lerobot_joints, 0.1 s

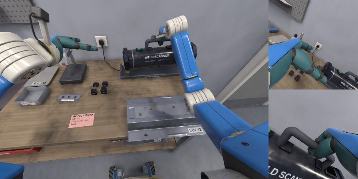R joints 52 22 -2 86 7 -79 18, 774 -239 1153, 37 -5 -93, 92 -11 37, 0, tips 15 39 124, 21 46 124, 5 42 122. L joints 44 55 -14 142 36 -92 133, 540 130 1271, 61 -69 -39, -72 -68 9, 96, tips 15 12 123, 21 -106 124, 4 -106 125. Torso joints 669. Base. Head -6 48. Camera 140 -11 1456, 66 -7 -75, -10 -99 0
{"right_j1.pos": 51.8, "right_j2.pos": 21.7, "right_j3.pos": -1.6, "right_j4.pos": 85.6, "right_j5.pos": 7.2, "right_j6.pos": -78.6, "right_j7.pos": 18.4, "right_grip.pos": 0, "right_thumb_x.pos": 14.6, "right_thumb_y.pos": 38.9, "right_thumb_z.pos": 123.6, "right_index_x.pos": 21.0, "right_index_y.pos": 46.0, "right_index_z.pos": 124.2, "right_middle_x.pos": 5.1, "right_middle_y.pos": 42.3, "right_middle_z.pos": 121.9, "left_j1.pos": 44.4, "left_j2.pos": 55.2, "left_j3.pos": -14.4, "left_j4.pos": 142.3, "left_j5.pos": 35.8, "left_j6.pos": -92.4, "left_j7.pos": 132.8, "left_grip.pos": 100, "left_thumb_x.pos": 15.1, "left_thumb_y.pos": 11.9, "left_thumb_z.pos": 123.1, "left_index_x.pos": 21.2, "left_index_y.pos": -105.6, "left_index_z.pos": 124.3, "left_middle_x.pos": 4.1, "left_middle_y.pos": -106.2, "left_middle_z.pos": 125.3, "t1.pos": 668.5, "forward.pos": 0.0, "left.pos": 0.0, "turn_left.pos": 0.0, "pan.pos": -6.0, "tilt.pos": 48.0}

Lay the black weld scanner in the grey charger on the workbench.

{"right_j1.pos": 55.9, "right_j2.pos": 21.7, "right_j3.pos": -1.5, "right_j4.pos": 80.1, "right_j5.pos": 6.9, "right_j6.pos": -76.9, "right_j7.pos": 18.2, "right_grip.pos": 0, "right_thumb_x.pos": 18.9, "right_thumb_y.pos": 69.7, "right_thumb_z.pos": 109.3, "right_index_x.pos": 18.2, "right_index_y.pos": 26.1, "right_index_z.pos": 113.6, "right_middle_x.pos": 4.7, "right_middle_y.pos": 38.5, "right_middle_z.pos": 119.5, "left_j1.pos": 44.4, "left_j2.pos": 55.2, "left_j3.pos": -14.4, "left_j4.pos": 142.3, "left_j5.pos": 35.8, "left_j6.pos": -92.4, "left_j7.pos": 132.8, "left_grip.pos": 100, "left_thumb_x.pos": 15.1, "left_thumb_y.pos": 11.9, "left_thumb_z.pos": 123.1, "left_index_x.pos": 21.2, "left_index_y.pos": -105.6, "left_index_z.pos": 124.3, "left_middle_x.pos": 4.1, "left_middle_y.pos": -106.1, "left_middle_z.pos": 125.3, "t1.pos": 669.4, "forward.pos": 0.0, "left.pos": 0.0, "turn_left.pos": 0.0, "pan.pos": -6.0, "tilt.pos": 48.0}
